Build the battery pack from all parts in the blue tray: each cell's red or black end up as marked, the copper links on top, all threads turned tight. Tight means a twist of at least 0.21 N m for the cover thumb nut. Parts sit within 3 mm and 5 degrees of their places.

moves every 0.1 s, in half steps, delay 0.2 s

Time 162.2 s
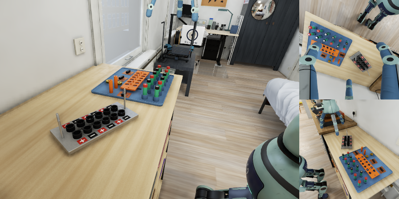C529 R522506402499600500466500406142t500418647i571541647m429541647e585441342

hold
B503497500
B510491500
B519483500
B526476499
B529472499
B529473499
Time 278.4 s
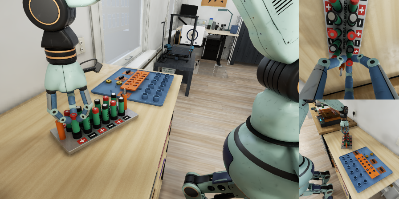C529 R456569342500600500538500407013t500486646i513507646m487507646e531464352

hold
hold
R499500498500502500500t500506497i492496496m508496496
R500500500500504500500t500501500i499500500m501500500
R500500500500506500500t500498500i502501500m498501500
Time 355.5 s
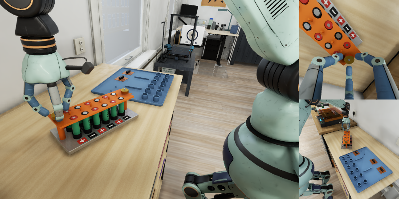C529 R447563340500600500490500400035t500474647i522513647m478513647e528467350

R500500500500390500500
R500500500500390500500
R500500500500394500500
R500500500500414500500
R500500500500440500500
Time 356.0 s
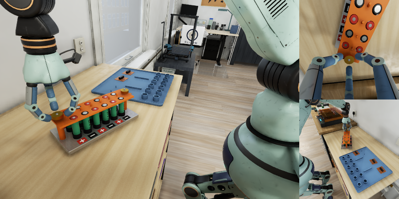C529 R447563340500600500574500432035t500474647i522513647m478513647e528467350

R500500500500468500500
hold
hold
R500506500500502500500t500505500i495497500m504498500
R502512499500504500500
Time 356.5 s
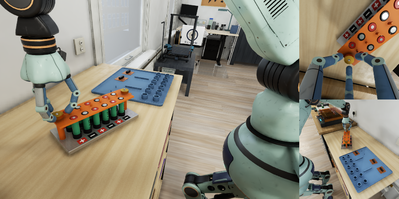C529 R447563340500600500590500456035t500474647i522513647m478513647e528467350

R502510499500506500500t500505500i495497500m504498500
R500504500500506500500t500505500i496497500m504497500
R500502500500506500500t500502499i497498498m503498499
R500500500500510500500t500506497i492495495m507496496
R500500500500522500500t500510495i487492493m512493493
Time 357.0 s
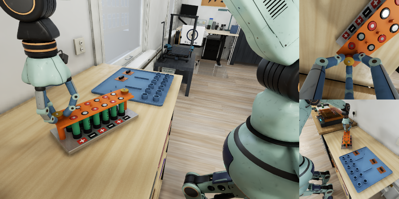C529 R448564340499600500588500452024t500480647i517510647m482511647e527468350

R500500500500540500500t500509496i489494495m510494495
R500500500500566500500
R500500500500590500500t500508497
R500500500500600500500i488494494m509493495
R500500500500604500500t500510496i486494493m511492494
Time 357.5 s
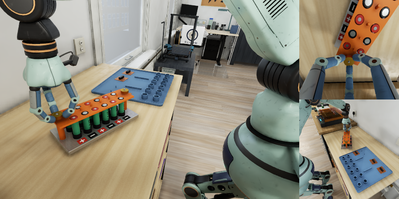C529 R448565340499600500554500416022t500481646i517509646m484511646e527468350

R500500500500602500500t500511495i485493492m512491493
R500500500500602500500i484492492m513490493
R500498500500602500500t500511495
R500498500500602500500
R500500500500604500500
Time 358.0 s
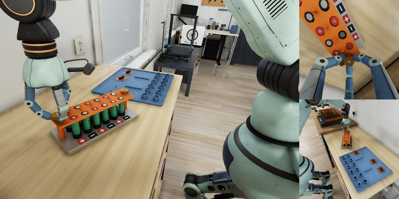C529 R448565340500600500452500412022t500481646i516509646m483510646e527468350

R501500502500604500500
R501500502500602500500
R501500502500602500500
R501500502500602500500
R501500502500604500500
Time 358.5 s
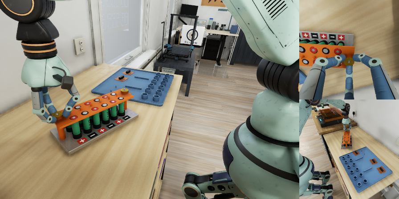C529 R448565340500600500400500490022t500481646i516509646m484510646e527468350

R503500501500604500500
R503498501500602500500
R502500499500602500500
R502500499501602502500
R503500501500602500500
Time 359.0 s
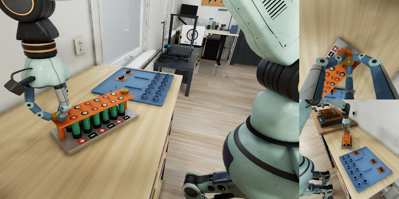C529 R447565340500600500429500571022t500481646i516509646m484510646e527468350

R503500501500602500500
R502500499500604500500
R502498499500604500500
R502500499500602500500
R502500499502604499500
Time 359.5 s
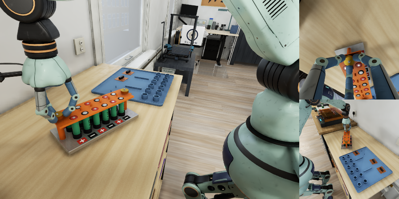C529 R448565340500600500528501596022t500481646i516509646m484510646e527468350

R502500499500604500500
R500500500500600500500
R500498500500582500500
R502500499500558500500
R502500499500532500500t500510496i486494493m510492494
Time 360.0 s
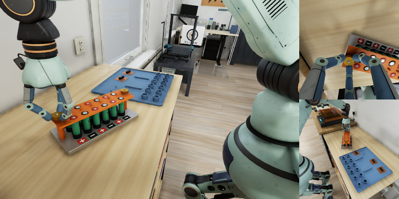C529 R448565340500600500591500541022t500481646i516509646m484510646e527468350

Rt500508497i489496495m507493496
Rt500509496i487495494m509492495
Rt500508496i489496495m508494496
Rt500507497i491496496m507495497
R500500500500496500500t500502499i497499499m502498499
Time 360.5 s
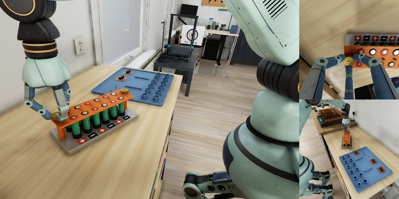C529 R448565340500600500595500533022t500480646i516509646m483509646e527468350

R500498500500492500500t500499500i501500500m499501500
R500492500500480500500t500497500i503501500m497502500
R500488500500464500500t500496500i504502500m497502500
R500490500500436500500
R500496500500410500500i503502500
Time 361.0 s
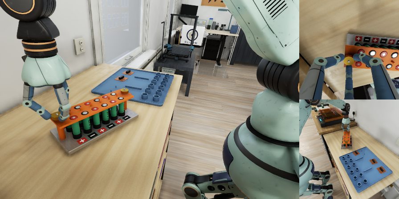C529 R448563340500600500585500552030t500476646i520511646m480511646e528467350

R500500500500398500500t500499500m499501500
R500500500500396500500m499501500
R500500500500396500500m499501500
R500500500500396500500
R500500500500396500500m499500500
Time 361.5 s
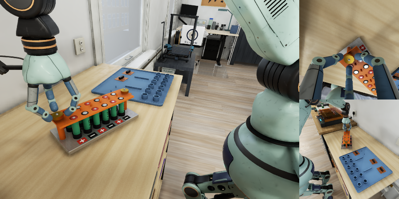C529 R448563340500600500516500599034t500475646i522512646m479513646e528467350

R500500500499396498500
R500500500499396498500
R500500500500396500500
R500500500500394500500
R500500500500396500500
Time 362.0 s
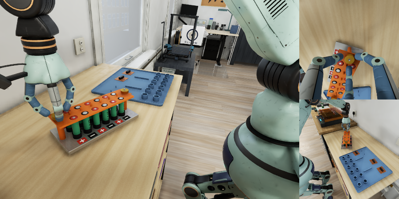C529 R448563340500600500426500567034t500475646i522512646m478513646e528467350

R500500500500398500500
R500500500500396500500
R500500500499396498500
R500500500499396498500
R498500501500396500500
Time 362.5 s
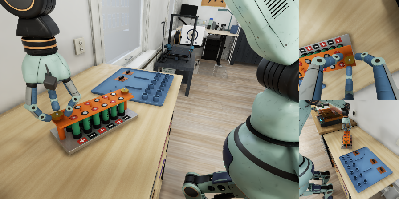C529 R448563340500600500403500475034t500475646i522512646m478513646e528467350

R500500500500396500500
R500500500500396500500
R499500498500396500500
R500500500500396500500
R500500500500396500500
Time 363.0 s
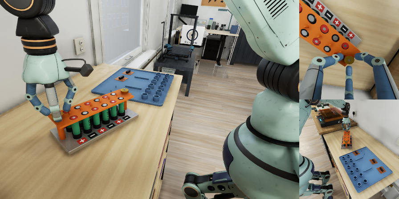C529 R448563340500600500467500406034t500475646i522512646m478513646e528467350

R500500500500396500500
R500500500500398500500
R500500500500396500500
R500500500500402500500
R500500500500418500500
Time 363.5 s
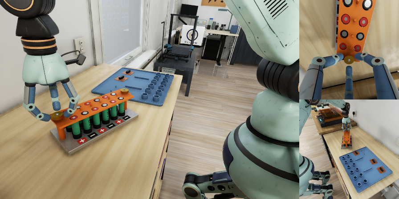C529 R448563340500600500560500420034t500475646i522512646m478513646e528467350

R500500500500440500500
R500500500500468500500
R500500500500490500500
hold
hold
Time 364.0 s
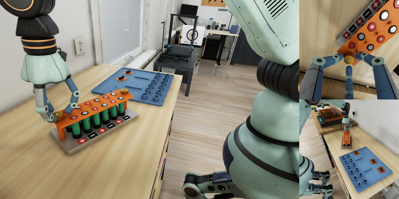C529 R448563340500600500590500456034t500475646i522512646m478513646e528467350

R500506500500502500500t500504500i496498500m504498500
R500512500500504500500
R500510500500506500500t500504500i496498500m504498500
R500504500500506500500t500504500i496498500m504498500
R500500500500506500500t500501500i499500500m501500500
R500500500500510500500t500505498i493496497m506496497
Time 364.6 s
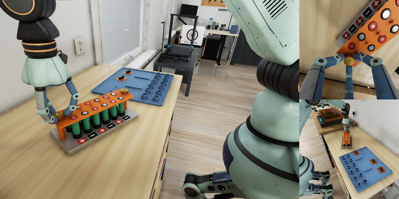C529 R448565340500600500588500453026t500479646i518510647m481511646e527468350

R502502499500522500500t500509495i487493493m512492493
R502502499500540500500t500512494i484491491m515490491
R500500500500568500500m514491492
R500498500500590500500i486493493
R500498500500600500500
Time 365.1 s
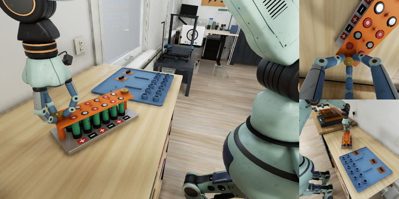C529 R448565340500600500574500433022t500480646i516509646m483510645e527468350

R500500500500602500500m513490493
R500500500500604500500
R500498500500602500500
R500498500500602500500
R501500502500602500500
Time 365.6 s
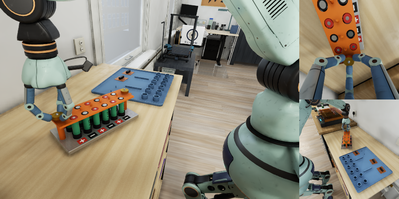C529 R448565340500600500479500402022t500480646i517509646m483510646e527468350

R501500502500602500500
R501498502500602500500
R500498500500602500500i485494492m513489492
R501500502500604500500
R501500502500604500500
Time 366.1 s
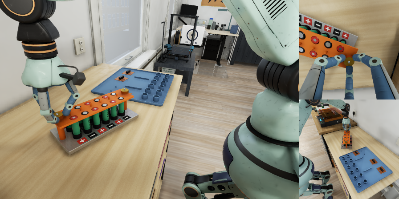C529 R448565340500600500412500453022t500481645i517509646m483510646e527468350

R501498502500602500500
R503498501500604500500
R503500501500602500500
R502500499500602500500
R502498499500602500500
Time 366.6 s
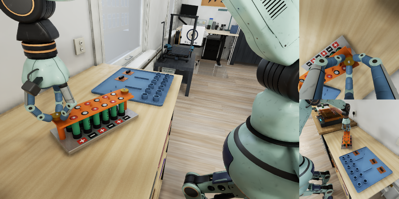C529 R448565340500600500412500547022t500481645i517510646m483510645e527468350

R502498499500604500500
R502500499500602500500
R502500499500602500500
R502498499500604500500
R502498499502602499500
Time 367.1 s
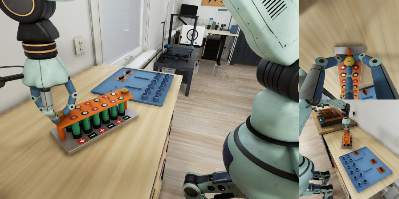C529 R447565340500600500490500599022t500481645i517509646m483510645e527468350

R502500499502602499500
R502500499500604500500
R502498499500598500500
R502498499500582500500
R502500499500558500500
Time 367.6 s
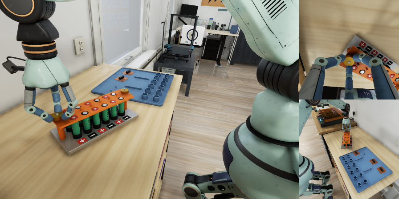C529 R448565340500600500582500557022t500480646i516509645m483510645e527468350

R500498500500532500500
hold
hold
hold
hold
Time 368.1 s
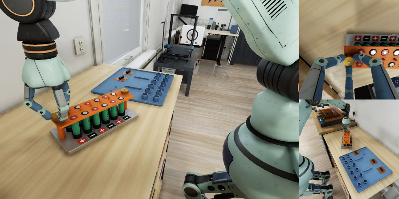C529 R448565340500600500594500533022t500481645i516509645m483510645e527468350

hold
hold
R502496499
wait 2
R500498500500498500500t500509496i489495495m509492495
R500496500500492500500t500503499i496498499m503497499
R500490500500480500500t500499500i501500500m499500500
R502484499500464500500t500497500i502502500m498501500
R502486499500436500500i502501499m498501499
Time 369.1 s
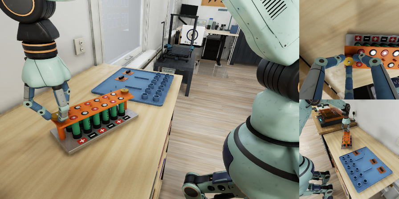C529 R448565340500600500593500537024t500479646i517510646m482510646e527468350

R500496500500410500500t500498500i503502500
R498500501500398500500t500498500m498502500
R500500500500398500500i503502501m498502501
R500500500500398500500t500498501
R500500500500396500500m498501501
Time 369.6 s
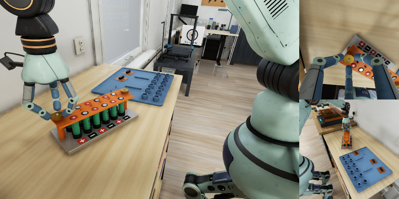C529 R448562340500600500534500594032t500476646i521512646m479512646e528467350

R500500500500396500500
R500500500499396498500
R500500500499396498500
R500500500500396500500
R500500500500396500500
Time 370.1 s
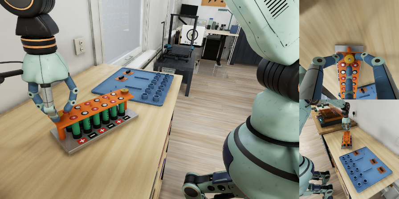C529 R448562340500600500449500586035t500474647i522513646m478513646e528467350

R500500500500398500500
R500500500499398498500
R500500500499398498500
R500500500500396500500
R500500500500394500500
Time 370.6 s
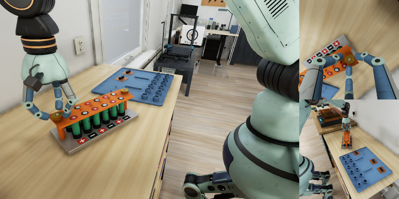C529 R448562340500600500400500506035t500474647i522513646m478513646e528467350

R500500500500396500500
R500500500500398500500
R500500500500396500500
R500500500499396498500
R500500500499396498500
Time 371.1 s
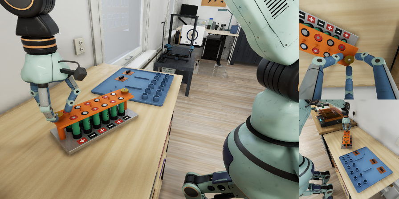C529 R448562340499600500448500414035t500474647i522513646m478513646e528467350

R500500500500398500500
R500500500500396500500
R500500500500396500500
R500500500500396500500
R500500500500400500500
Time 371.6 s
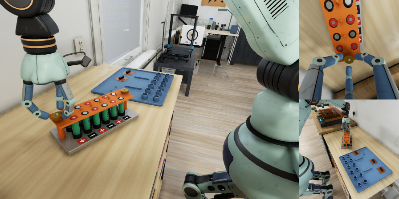C529 R448562340500600500534500406035t500474647i522513646m478513646e528467350

R499500498500418500500
R500500500500442500500
R500500500500468500500
hold
hold
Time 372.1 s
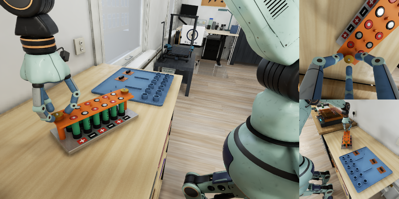C529 R448562340500600500589500455035t500474647i522513646m478513646e528467350

R500500500500500500500
hold
R500504500500502500500t500506500i496498500m504498500
R500512500500504500500
R500514500500504500500t500506500i496498500m504498500
R500508500500506500500t500501500i496497500m504498500
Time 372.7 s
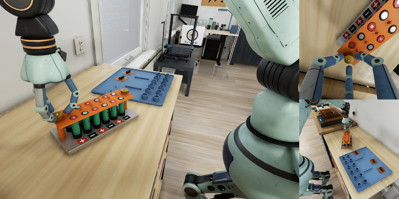C529 R448564340500600500589500455028t500479647i520511647m480511647e527468350

R502502499500506500500t500503499i498499499m502499499
R502500499500506500500t500507496i493496496m507496496
R500500500500516500500t500513494i487493493m513492493
R500500500500530500500t500514493i485492492m514491492
R500500500500552500500t500513494
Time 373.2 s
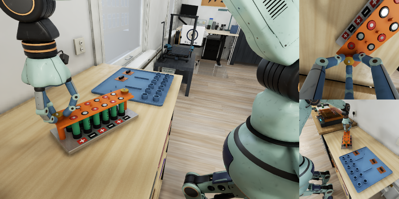C529 R447565340500600500583500445022t500481646i517509646m483510646e527468350

R502500499500580500500
R502498499500596500500
R500498500500602500500
R500500500500602500500
R500500500500602500500
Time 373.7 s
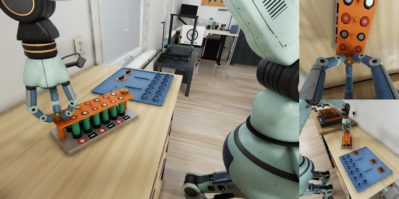C529 R448565340500600500527500404022t500481646i516509645m483509645e527468350

R500498500500604500500
R500498500500602500500
R500500500500602500500
R500500500500602500500
R500498500500602500500
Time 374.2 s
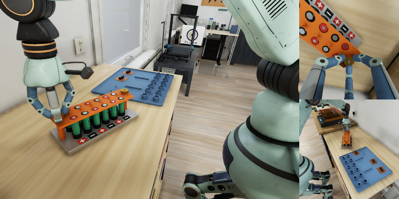C529 R448565340500600500436500424022t500481646i516510645m483509645e527468350

R500500500500604500500
R500500500501602502500
R500498500501604502500
R500500500500604500500
R500500500500604500500
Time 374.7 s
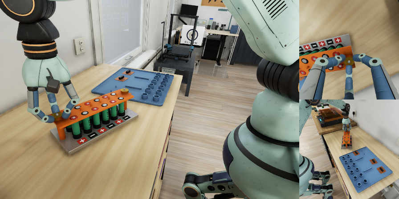C529 R448565340499600500401499510022t500481646i516510646m483510645e527468350

R500498500500602500500
R502498499500602500500
R502500499500602500500
R500500500500602500500
R501500502500604500500i487491493m513491493
